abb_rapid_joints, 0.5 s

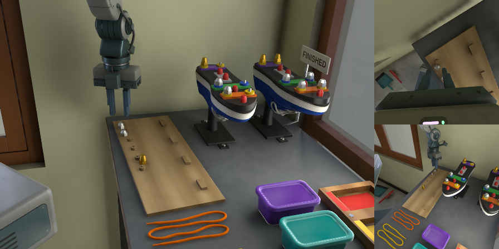R joints -7 43 6 104 -9 33 -5, 561 101 818, 1 -1 -100, 41 -91 1, 27. Torso joints 510. Base. Camera -107 -527 1229, 76 47 -44, 54 -84 3
MoveAbsJ [-6.8,43.0,6.4,103.9,-9.0,33.1,-5.4], vmax, fine, tool0;
g_MoveTo 27.4;
Set_torso [510.2];
Set_base [0.0,0.0,0.0];

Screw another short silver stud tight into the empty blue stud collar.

MoveAbsJ [-6.9,45.4,5.9,104.1,-9.3,30.6,-5.3], vmax, fine, tool0;
